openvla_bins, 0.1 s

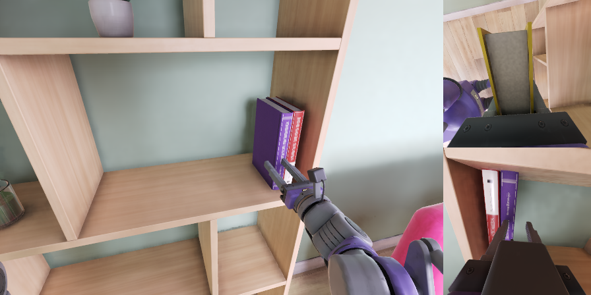R 147 45 574, -26 -49 83, -97 12 -23, 39. L -349 403 380, -7 90 44, -17 -45 88, 32. Head -15 27. Camera 1321, 0 -89 -46

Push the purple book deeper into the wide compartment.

130 131 123 128 128 128 124 128 128 128 128 128 128 0 128 128
